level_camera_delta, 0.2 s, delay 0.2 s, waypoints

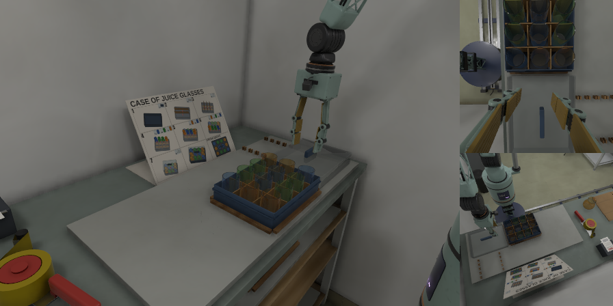R 289 370 966, -1 100 -2, -66 0 75, 76. Camera 1363, 2 40 91, 100 -5 0

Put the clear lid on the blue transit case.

R541507573502487499500
